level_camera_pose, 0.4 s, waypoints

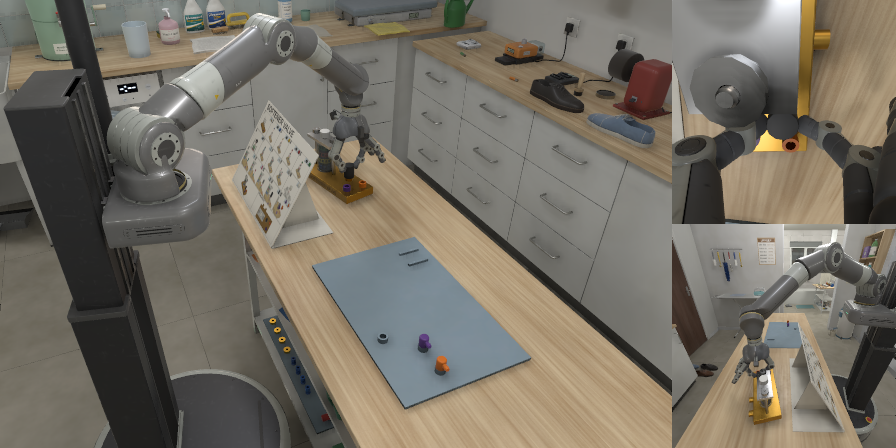R 43 848 1579, 0 100 0, 84 0 54, 28, tips 0 -29 176, 30 110 169, 0 23 178, -30 108 169. Base. Camera 936, 0 57 82, 100 0 0
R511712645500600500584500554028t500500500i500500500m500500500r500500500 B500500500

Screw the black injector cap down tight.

R511712645500600500591500541031t500498500i500501500m500502500r500503498
